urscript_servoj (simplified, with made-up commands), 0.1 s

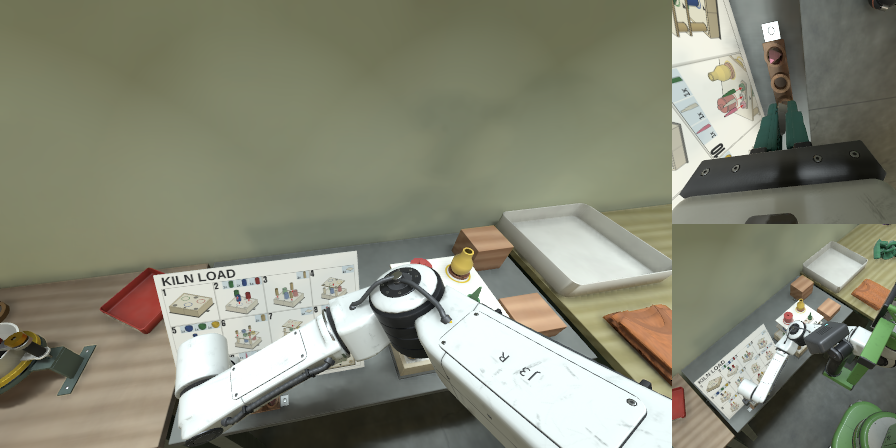R joints 4 63 -111 88 62 -70 13, 732 325 824, 0 0 -100, -99 15 0, 12. Torso joints 557. Base. Camera 522 169 1485, 71 -23 -67, -31 -95 0
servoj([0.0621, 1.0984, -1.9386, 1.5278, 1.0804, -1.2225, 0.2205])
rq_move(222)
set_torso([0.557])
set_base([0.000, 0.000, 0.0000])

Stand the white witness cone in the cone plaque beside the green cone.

servoj([0.1959, 1.1550, -1.9540, 1.7089, 1.0869, -1.2834, 0.2441])
rq_move(233)
set_base([0.000, 0.000, 0.0001])
